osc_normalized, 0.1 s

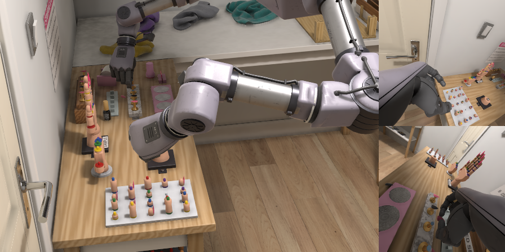R 343 -506 63, 2 1 -100, 45 89 2, 1, tips 15 33 108, 22 55 109, 5 45 63, -12 42 56, -28 40 51. L 441 311 310, -29 -67 -69, -96 25 16, 24, tips 15 -20 125, 23 -73 125, 5 -43 74, -11 -40 66, -27 -38 59. Base. Camera 675 1431 949, -24 -85 -47, -96 29 -5

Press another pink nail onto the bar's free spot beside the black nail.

[-0.001, -0.010, -0.009, -0.005, 0.009, 0.042, 1.00, 0.000, 0.000, 0.000, 0.000, 0.000, 0.000, 0.000, 0.000, 0.000, 0.000, 0.000, 0.000, 0.000, 0.000, 0.000, 0.000, 0.000, 0.000, 0.000, 0.000, 0.000, 0.51, 0.000, 0.000, 0.000, 0.000, 0.000, 0.000, 0.000, 0.000, 0.000, 0.000, 0.000, 0.000, 0.000, 0.000, 0.000, 0.000, 0.000, 0.000]
